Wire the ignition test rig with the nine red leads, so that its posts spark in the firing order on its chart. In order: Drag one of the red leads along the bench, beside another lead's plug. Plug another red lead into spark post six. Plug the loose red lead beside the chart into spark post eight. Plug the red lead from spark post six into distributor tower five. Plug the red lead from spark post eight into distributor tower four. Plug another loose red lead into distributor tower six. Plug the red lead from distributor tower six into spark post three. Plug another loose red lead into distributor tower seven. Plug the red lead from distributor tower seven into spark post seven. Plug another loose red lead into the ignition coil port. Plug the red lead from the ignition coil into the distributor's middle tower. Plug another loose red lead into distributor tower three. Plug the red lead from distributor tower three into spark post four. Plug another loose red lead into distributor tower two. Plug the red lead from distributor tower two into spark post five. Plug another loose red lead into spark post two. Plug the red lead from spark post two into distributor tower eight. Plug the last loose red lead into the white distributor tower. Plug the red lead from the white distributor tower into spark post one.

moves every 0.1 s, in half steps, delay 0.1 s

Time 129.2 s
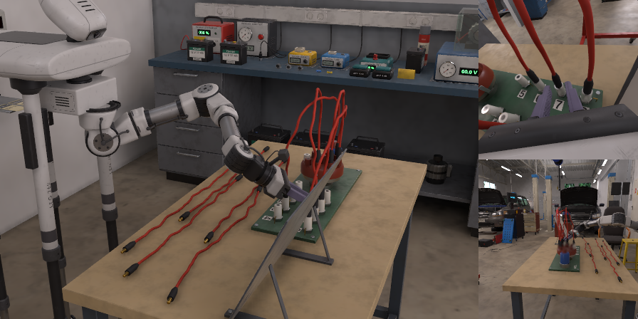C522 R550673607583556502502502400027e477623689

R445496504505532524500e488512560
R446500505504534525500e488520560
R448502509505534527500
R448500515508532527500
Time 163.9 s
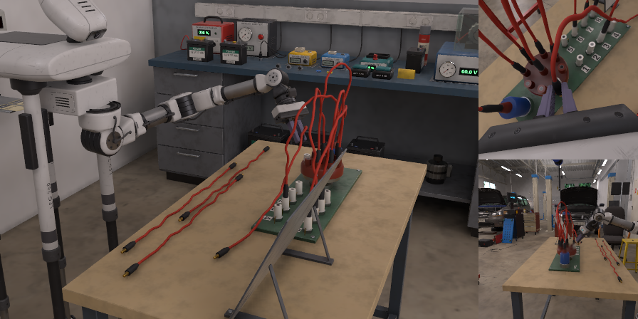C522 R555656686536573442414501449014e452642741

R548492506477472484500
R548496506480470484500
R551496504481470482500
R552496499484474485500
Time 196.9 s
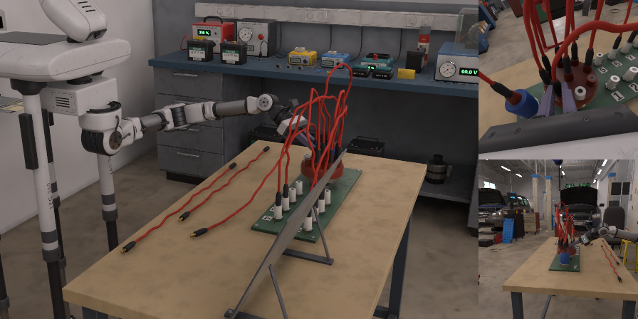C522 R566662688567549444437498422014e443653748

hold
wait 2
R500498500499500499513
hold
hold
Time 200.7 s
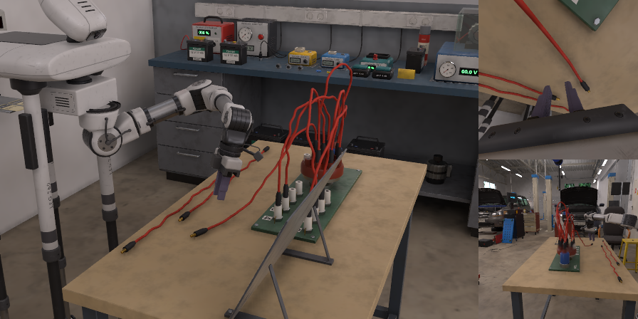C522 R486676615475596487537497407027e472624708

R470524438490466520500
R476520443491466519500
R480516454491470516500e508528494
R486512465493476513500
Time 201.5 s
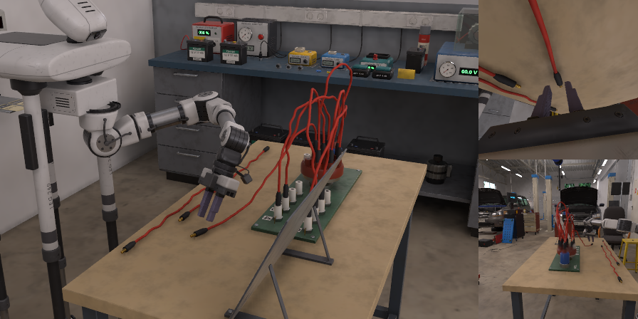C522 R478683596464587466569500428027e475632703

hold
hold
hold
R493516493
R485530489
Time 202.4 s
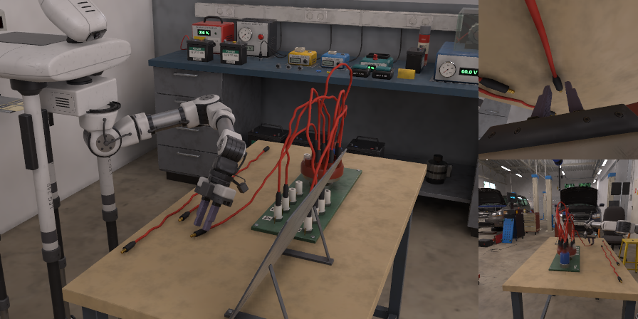C522 R476689594464587465569500428027e476635702

R496512496
hold
hold
R500500500500498500473
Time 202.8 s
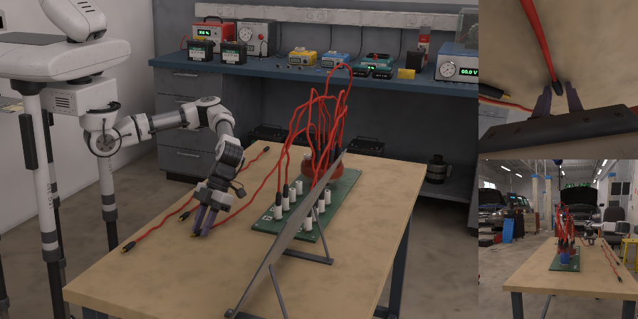C522 R474692593464587465569500428027e477636701

hold
R500500500500500500500
hold
hold
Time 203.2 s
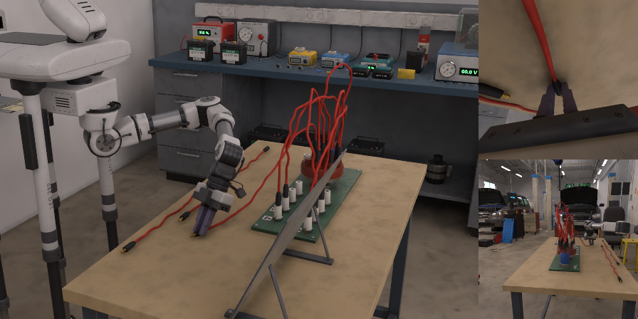C522 R474692593464587465570500428014e477635701

hold
hold
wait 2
R501482501501504496500
R503464506504510493500
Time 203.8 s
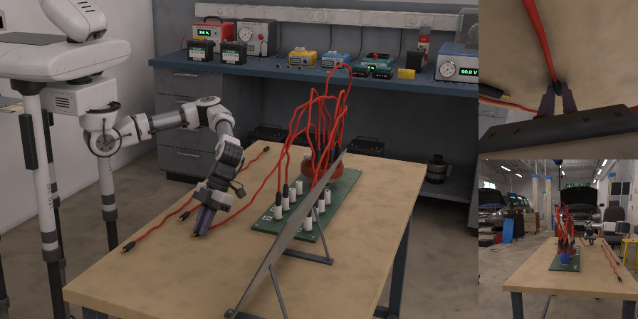C522 R474692592464587465570500428014e477636701

R508458515508516486500
R512468528509522481500
R519480539510526477500
R522486544510530474500
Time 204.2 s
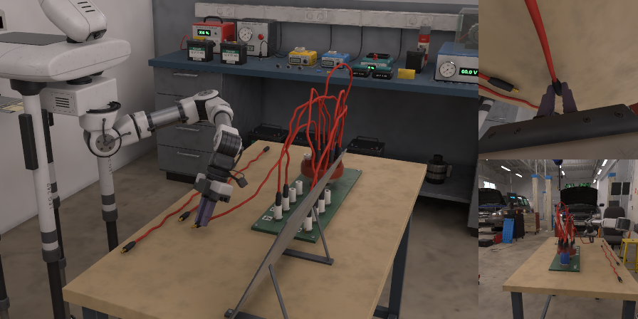C522 R476686595469591472562497422014e476629700

R523490546512530473500
R525490547512530473500
R525490547513530474500
R525490547513530474500e486476515
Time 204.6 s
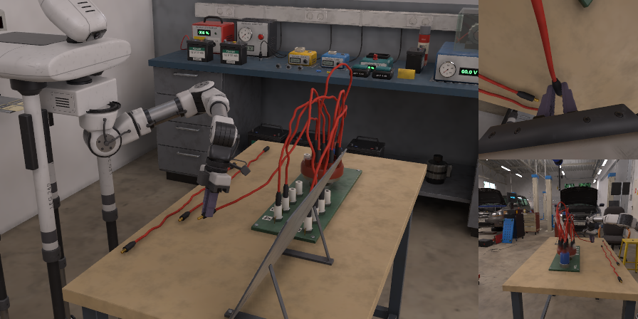C522 R480683604482597484544494410014e473622702

R525490547512530473500e488486519
R529488548512530473500e494508524
R536486547510530471500e491506527
R543486545509528470500
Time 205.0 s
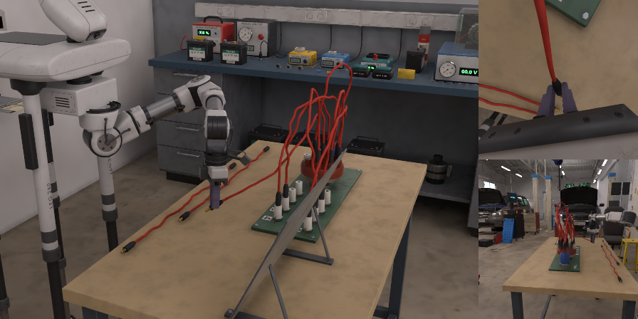C522 R485681614499600495523495403014e471620706

R550482546507526469500
R556480546504526469500e481502542
R564478545503526467500e484524550
R571478544500524467500e481526553
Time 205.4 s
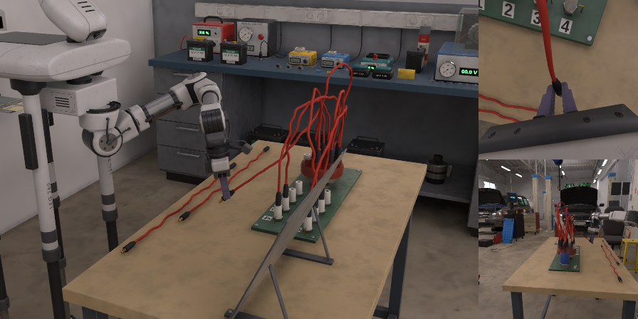C522 R495677623519598498504497400014e467619713

R577476543497524465500e471514555
R581474542496522463500e467508554
R584476539496522463500e468516552
R585478535494522465500
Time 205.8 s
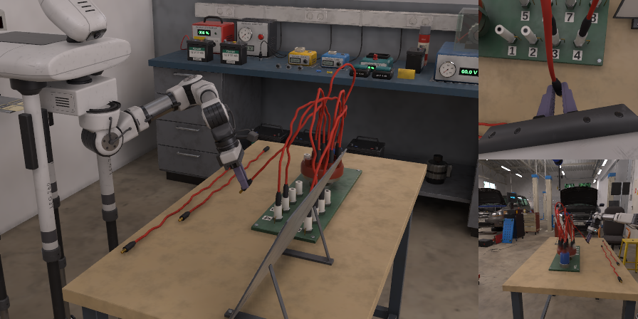C522 R510673632541591492487498401014e462623724

R588482529491524465500
R589486525490524466500
R589492519487524467500
R590496515487522467500
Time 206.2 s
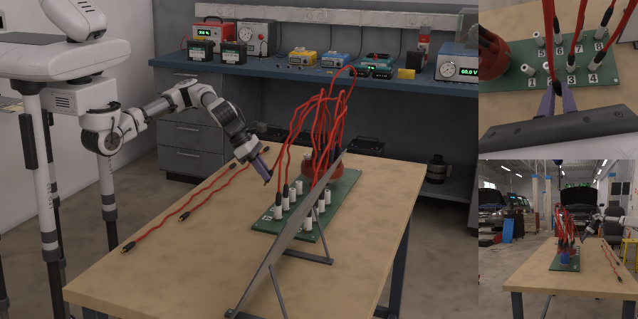C522 R527669639560578481470499404014e457629733

R592500509486524468500
R596500502485524470500
R604498490485522472500e513556495
R607496479489516476500e529540475
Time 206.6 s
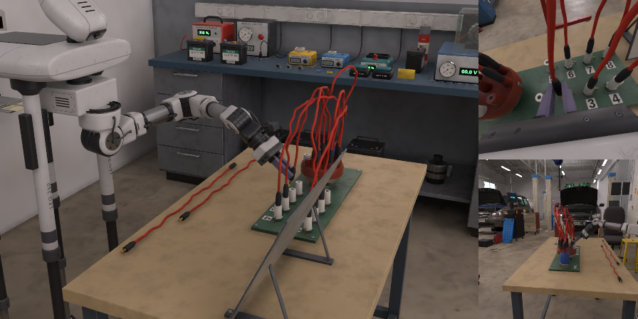C522 R545668641571561464455499411014e455641738

R598496470492510485500e539520457
R579496470
R554498474497502497500
R535492480
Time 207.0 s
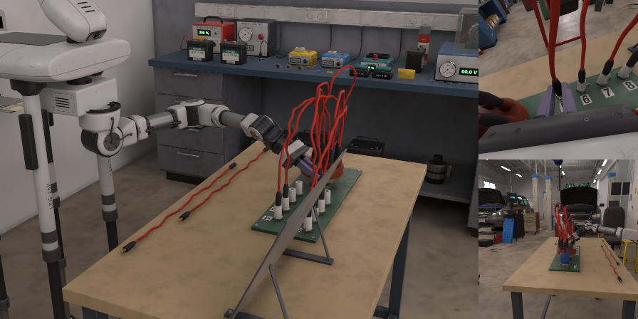C522 R565668637574551455448500415014e462646731

hold
R506500497
hold
hold
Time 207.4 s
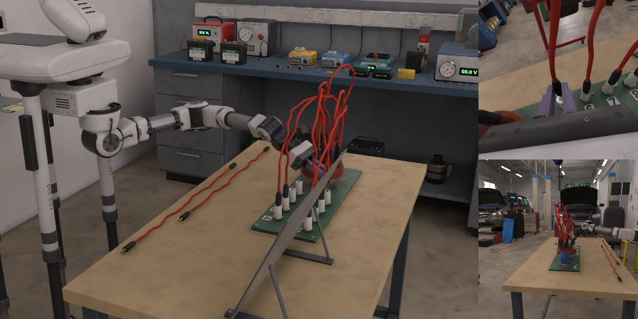C522 R569667635574550455448500415014e464646727

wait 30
R501512501
R503524506
R503528506
R503522503
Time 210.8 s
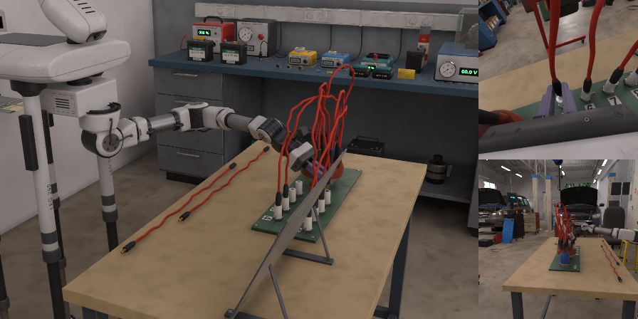C522 R569669635574550455448500415014e465647727

R500518500
R500520500
R500526500
R501528499
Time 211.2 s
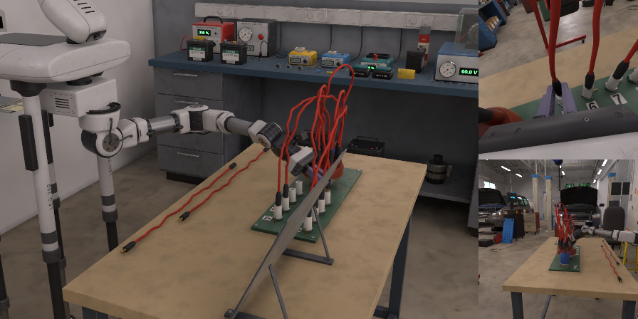C522 R570673636574549455448500415014e464650728

R501526499
R501530499
R501532499
R501524499
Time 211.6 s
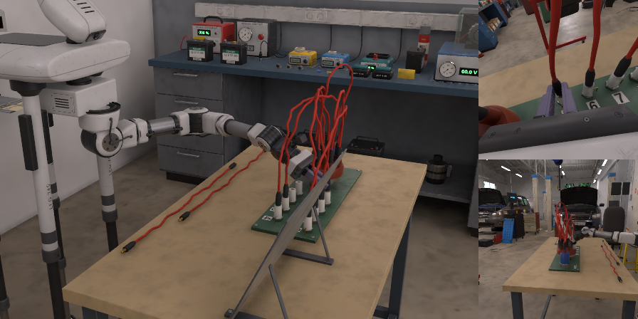C522 R569675636575548454448500415014e464652728

R501512499
R501500499
R501498499
hold
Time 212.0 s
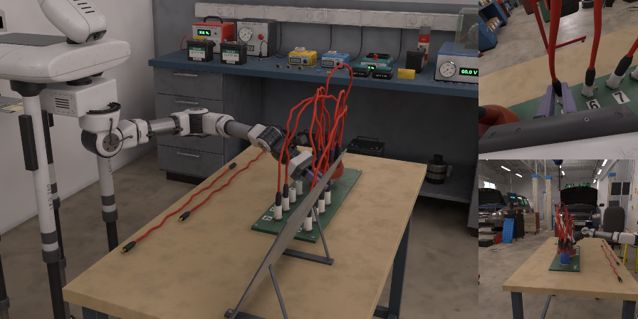C522 R569675636574549454448500415014e464652728

hold
hold
R501498499500500500513
hold
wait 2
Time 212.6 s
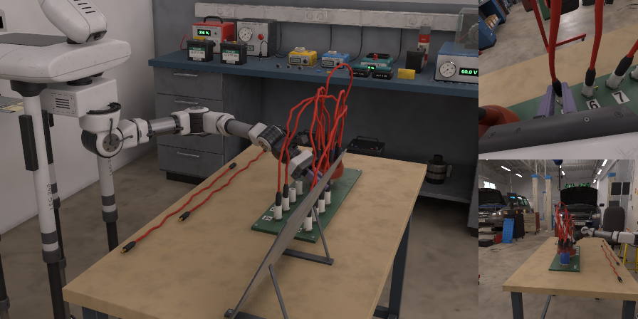C522 R570675636574550455448500415014e464651728

hold
hold
hold
hold
R485492511500496503500
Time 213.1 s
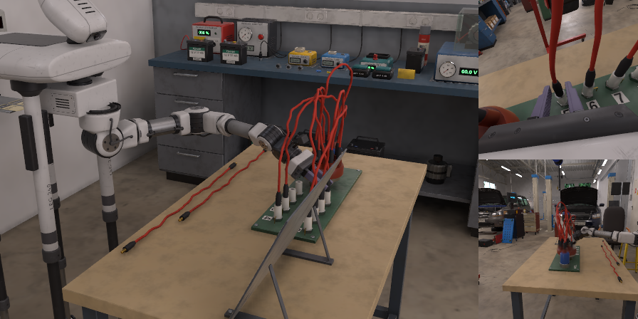C522 R570675636574550455448500415027e464651727

R467486521502492507500e485474519
R440482529505486513500e476466532
R421490533506480520500e470466535
R402502535507474522500e469466534
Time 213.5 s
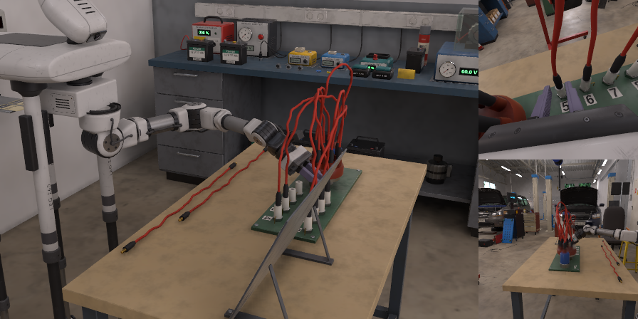C522 R564673639574554459452499412027e462647731

R391518536508470527500e470466530
R385518533508470529500e474460522
R385518533508470529500
R388518530508470529500
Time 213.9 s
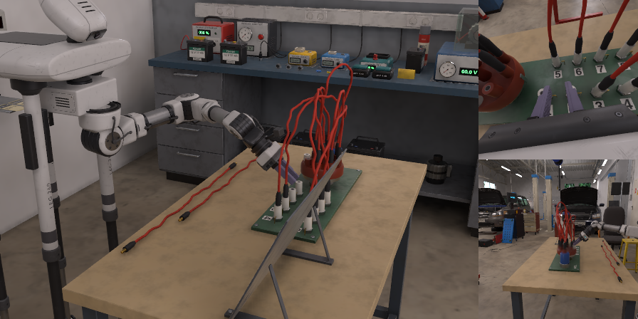C522 R543674645570567475470496405027e456640737

R389518529510468531500
R393514521508470532500
R399510516506472532500
R407506507503472535500
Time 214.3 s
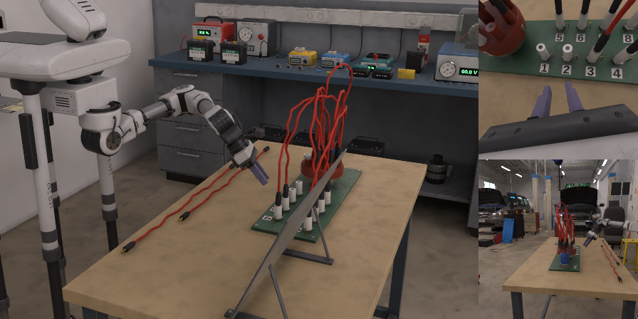C522 R521677651558581492491497400027e453634739

R412502501502474537500
R420498492500476535500
R429496486497476536500
R435492479496476537500
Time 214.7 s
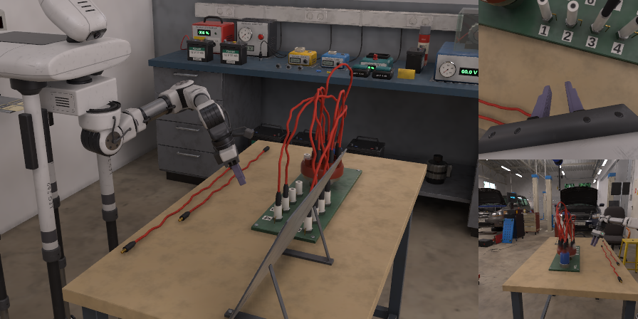C522 R503678651538592501509497400027e454629736

R441490473495478538500
R444490470492478536500
R446492470491476533500
R448494468490472532500
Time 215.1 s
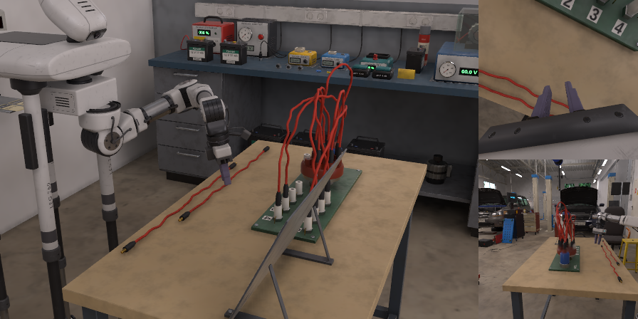C522 R491676646514599501525497403027e458628731

R449494467487470529500
R450498465487470526500
R453500465487468523500
R456504465485466522500
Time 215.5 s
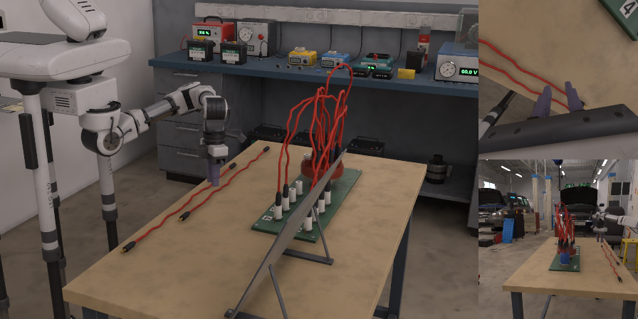C522 R481675639495600493544496411027e460630729

R458506466484466518500
R460506466485466516500
R463508466485464516500
R466512466484464518500
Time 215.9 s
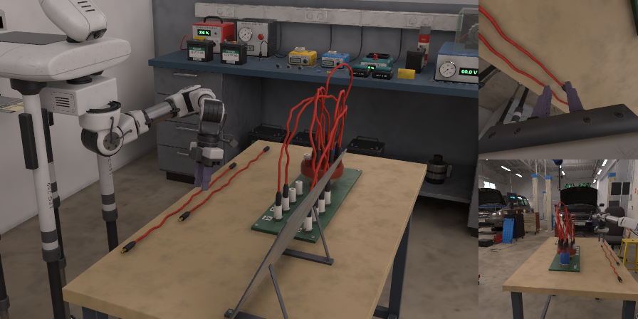C522 R473676632485597481565495424027e460633730

R470514470482464516500
R475518471485466516500
R479520473486466515500e491532519
R483522477488470513500
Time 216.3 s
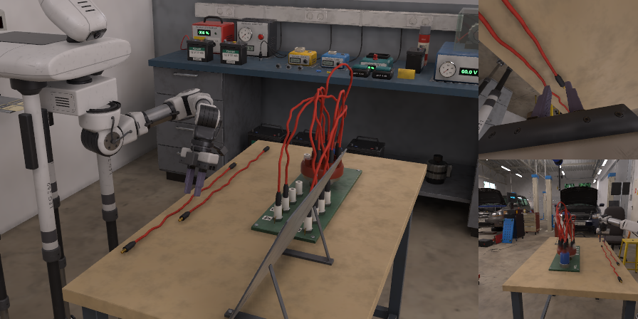C522 R467679626481592466582496443027e459637733

R489518482489474512500
R494514489492482509500
R495510493495490506500
hold
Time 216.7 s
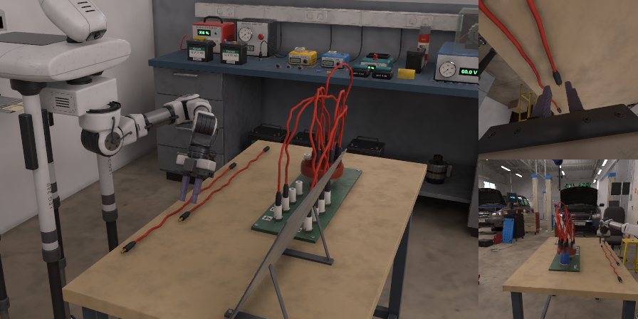C522 R464682622480587456591500459027e457642736

R501502499499498499500
hold
R500500500500500500500
hold
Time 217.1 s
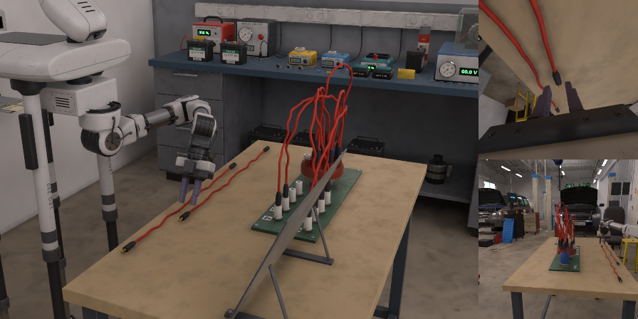C522 R464683622481587454592499461027e457643736

hold
R497514494
R494530489
R491538486
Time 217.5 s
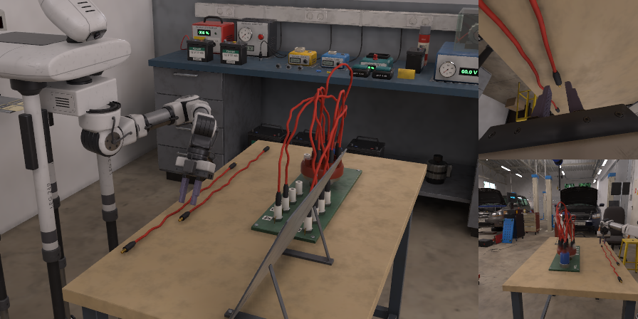C522 R464684621480587454592500460027e457643736

R491534486
R492526488
R495520490
hold
